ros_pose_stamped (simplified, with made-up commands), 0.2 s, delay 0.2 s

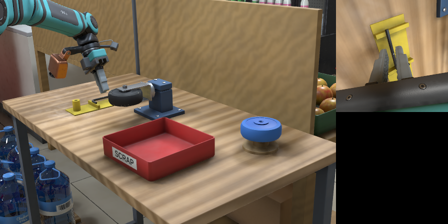R 451 527 46, 20 -46 -86, 34 -80 50, 14. Camera 330 -959 481, 21 92 -34, 97 -23 -4
pose: {position: {x: 0.4509, y: 0.5275, z: 0.0458}, orientation: {x: 0.946, y: 0.191, z: 0.052, w: 0.256}}
gripper: {position: 0.0141}

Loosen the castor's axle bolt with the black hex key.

pose: {position: {x: 0.4561, y: 0.5179, z: 0.0256}, orientation: {x: 0.947, y: 0.192, z: 0.048, w: 0.253}}
